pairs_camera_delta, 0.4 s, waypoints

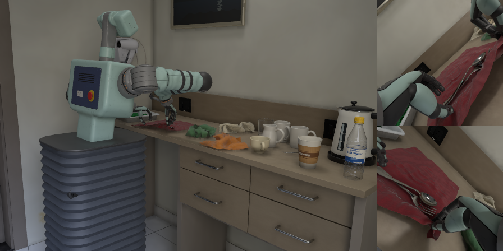R -107 -12 1927, -19 97 13, 71 5 70, 0, tips 13 35 105, 18 44 106, 4 38 104. L -237 -26 2055, 33 87 37, -68 49 -55, 32, tips 13 -17 105, 18 -61 105, 3 -61 105. Base. Camera 1259, 2 -98 -20

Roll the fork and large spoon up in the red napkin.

R: thumb thumb_x=+2 thumb_y=+23 thumb_z=-10 index index_x=-1 index_y=-16 index_z=-7 middle middle_x=-1 middle_y=-4 middle_z=-2 | L: position x=-12 y=+3 z=+2 rotation rx=-3.9 ry=-2.7 rz=+8.3 grip=-3 thumb thumb_x=+0 thumb_y=-2 thumb_z=+0 index index_x=+0 index_y=+1 index_z=+0 middle middle_x=+0 middle_y=+1 middle_z=+0 | base forward=+0 left=+0 turn_left=+0.0
